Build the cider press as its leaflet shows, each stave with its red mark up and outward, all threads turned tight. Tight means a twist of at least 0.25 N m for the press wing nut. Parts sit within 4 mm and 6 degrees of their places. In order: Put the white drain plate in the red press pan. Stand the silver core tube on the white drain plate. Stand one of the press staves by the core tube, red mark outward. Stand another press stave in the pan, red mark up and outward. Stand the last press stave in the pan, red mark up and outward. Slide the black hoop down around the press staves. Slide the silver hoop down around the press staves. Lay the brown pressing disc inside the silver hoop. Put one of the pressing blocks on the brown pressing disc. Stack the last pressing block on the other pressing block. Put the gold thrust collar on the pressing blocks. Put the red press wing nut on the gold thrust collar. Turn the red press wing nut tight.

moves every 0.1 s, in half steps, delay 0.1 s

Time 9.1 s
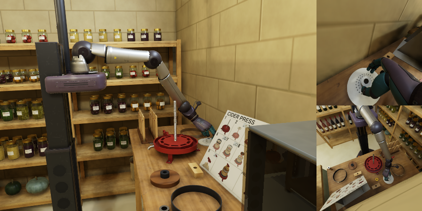C511 R574614581532591528565500424050t515514624i524579625m506579625r490540566l478539560e491498560

R494538498t500505500i500495500m500495500
R496532498t500504500i500495500m500495500
Rt500504500i500495500m500495500
R498506498t500504500i500495500m500495500
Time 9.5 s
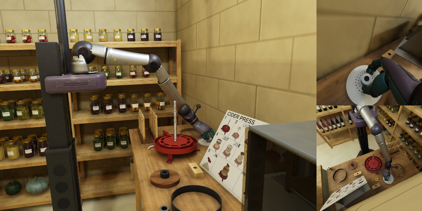C511 R573619581532591528565500424036t515520624i524571625m506571625r490540566l478539560e489504560

Rt500499500i500495500m500496500
Ri500495500m500495500
Ri500495500
Ri500500499m500496500
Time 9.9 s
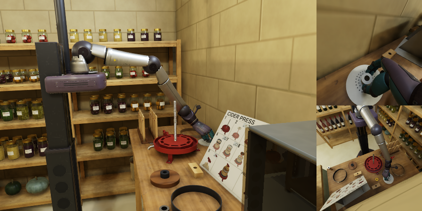C511 R573620581532590528565500424032t515519625i524566626m506566625r490540566l478539560e489504560

Ri500501500m500496501
Rm500496501
Rt500503500m500501500
Rt501509499i499497499m500499499r500500499l501500499
Rt501515498i499494499m500497498r500500497l501500497
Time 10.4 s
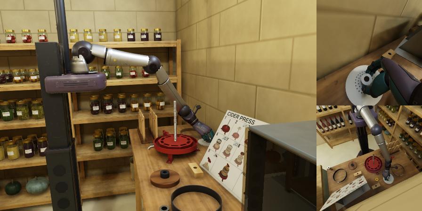C511 R573620581532590528565500424032t515519625i524567626m506564625r490540566l478539560e489504560

R496498498t501516497i499494498m499494498
R496476498m499493498r500500497l501500497
R496448498t501516497i499492498m499492498r500500497l501500498
R494410496500500500500t500510498i500494499m500494498r500500497l501500498
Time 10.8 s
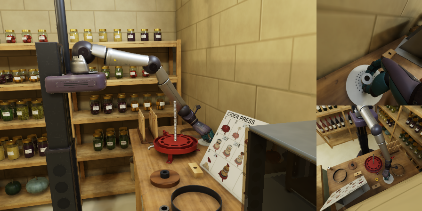C511 R573618581532591528565500424029t515522624i523566625m506565625r490540563l479539557e490500560

R490382494r500500497l500500498
R484366490t500512498m500493498r500500497l500500498
R478360485t501514497i499494498l500500498
R469360479t501516496i499493498m500492497r500501497l500501498
